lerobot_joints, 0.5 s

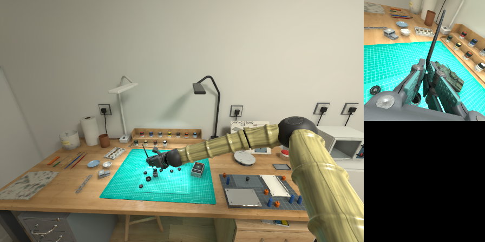R joints 107 33 59 107 -152 -25 82, 849 53 106, 64 57 -51, 67 -74 1, 7. Torso joints 520. Base. Camera 142 -15 646, 91 -15 -38, -16 -99 0
{"j1.pos": 106.9, "j2.pos": 32.5, "j3.pos": 58.9, "j4.pos": 107.4, "j5.pos": -151.6, "j6.pos": -25.2, "j7.pos": 82.0, "grip.pos": 6, "t1.pos": 519.7, "forward.pos": 0.0, "left.pos": 0.0, "turn_left.pos": 0.0}

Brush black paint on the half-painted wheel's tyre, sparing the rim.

{"j1.pos": 102.9, "j2.pos": 34.4, "j3.pos": 62.0, "j4.pos": 108.3, "j5.pos": -152.1, "j6.pos": -26.9, "j7.pos": 78.8, "grip.pos": 0, "t1.pos": 520.2, "forward.pos": 0.0, "left.pos": 0.0, "turn_left.pos": 0.0}
